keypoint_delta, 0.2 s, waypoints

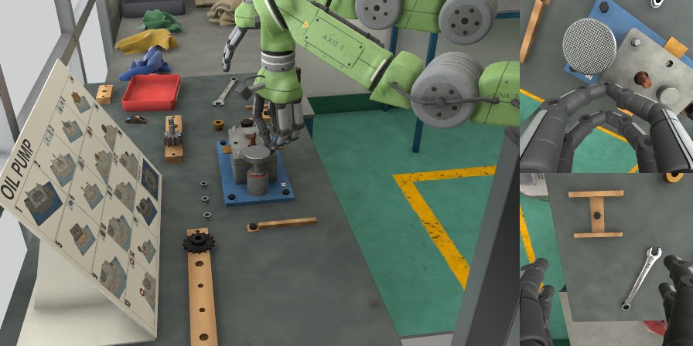R -18 494 1274, 0 100 0, -99 0 -13, 126, tips 18 -74 147, 18 74 146, -18 74 147, -18 -75 147. L 27 512 915, 0 100 0, -61 0 79, 0, tips 19 6 146, 18 -7 146, -18 -5 146, -18 4 146. Base. Camera 606, -1 54 84, 100 2 0

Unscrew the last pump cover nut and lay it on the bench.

R499501500t500500499i500500500m500501500r500500500 L494502506490500495510500505t500479488i500531481m500530481r500471481 B500500500
